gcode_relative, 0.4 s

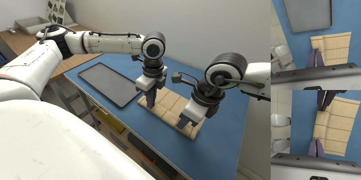R 405 33 831, 1 8 -100, 100 -7 1, 5. L 416 174 831, 0 -7 -100, 100 -6 0, 5. Base. Camera 133 48 1231, 56 41 -72, 60 -80 0

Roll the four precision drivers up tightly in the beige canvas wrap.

T1 G91 G1 X52.6 Y-3.6 Z-0.2 A0.0 B0.0 C0.0 S7.3
T2 G91 G1 X53.1 Y-3.8 Z-0.2 A0.0 B0.0 C0.0 S7.7
